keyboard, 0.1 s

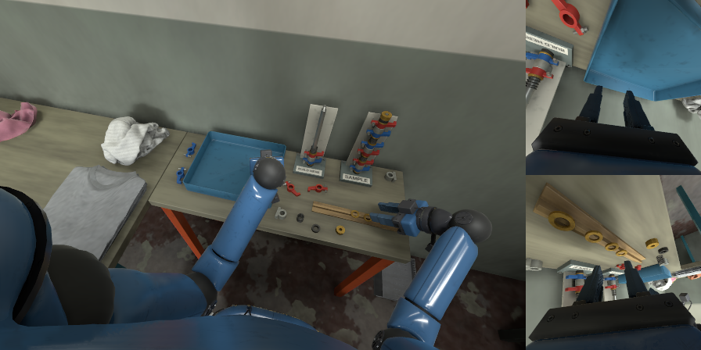R 352 682 338, -50 70 50, -71 0 -71, 39. L 7 638 497, -4 70 71, -100 0 -6, 39. Base. Camera 757, 0 82 57, 100 0 0

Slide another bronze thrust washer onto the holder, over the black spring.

R> s1
